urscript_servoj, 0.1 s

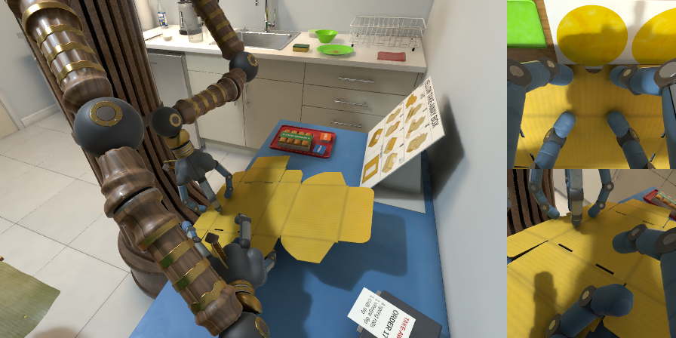R joints 38 56 -94 16 126 -115 -29, 568 -350 850, -50 81 -30, 84 37 -39, 195, tips 0 -118 177, 45 0 179, -12 108 179, 26 0 113. L joints 1 38 -97 98 15 -95 54, 427 -206 795, 39 0 -92, -67 69 -28, 64, tips 0 41 179, 42 1 179, 0 -42 179, -42 0 179. Torso joints 454. Base. Camera 802 -721 1408, -33 71 -62, 92 39 -3
servoj([0.6573, 0.9689, -1.6435, 0.2820, 2.2000, -2.0130, -0.5110]) # right
rq_move(0) # right
set_thumb([0.000, -0.118, 0.177]) # right
set_index([0.045, 0.000, 0.179]) # right
set_middle([-0.012, 0.108, 0.179]) # right
set_ring([0.026, 0.000, 0.113]) # right
servoj([0.0248, 0.6668, -1.6975, 1.7091, 0.2600, -1.6645, 0.9456]) # left
rq_move(171) # left
set_thumb([0.000, 0.041, 0.179]) # left
set_index([0.042, 0.001, 0.179]) # left
set_middle([0.000, -0.042, 0.179]) # left
set_ring([-0.042, 0.000, 0.179]) # left
set_torso([0.454])
set_base([0.000, 0.000, 0.0000])

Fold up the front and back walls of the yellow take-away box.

servoj([0.5871, 0.9992, -1.9331, 0.1924, 2.4895, -2.0241, -0.5798]) # right
set_index([0.046, 0.000, 0.179]) # right
servoj([0.0233, 0.6665, -1.6963, 1.7006, 0.2647, -1.6619, 0.9421]) # left
rq_move(170) # left
set_thumb([0.000, 0.044, 0.180]) # left
set_index([0.045, 0.000, 0.180]) # left
set_middle([0.001, -0.040, 0.179]) # left
set_ring([-0.042, 0.001, 0.179]) # left
set_torso([0.451])
set_base([0.000, 0.000, -0.0003])
